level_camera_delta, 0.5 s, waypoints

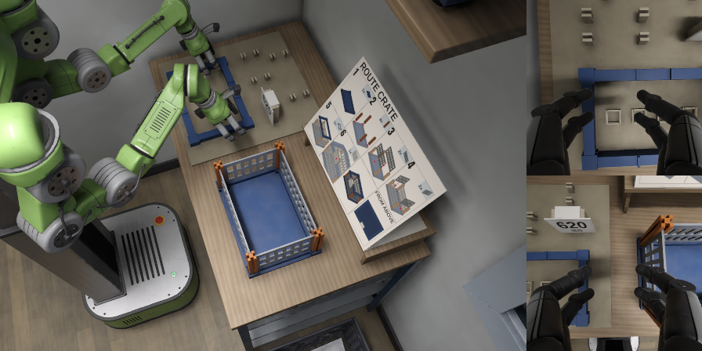R -104 1091 758, 39 91 11, 34 -3 -94, 59, tips 18 -38 147, 18 38 147, -18 37 146, -18 -38 146. L -201 1169 1069, 29 95 7, 30 -2 -96, 60, tips 18 38 147, 18 -38 146, -18 -38 146, -18 38 147. Base. Camera 1268, -1 88 47, 100 2 0

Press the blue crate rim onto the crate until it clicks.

R444604579495501522501t500500500i500501500m500501500r500499500 L440525540499494509501t500500500i500500500r500501500 B500500500
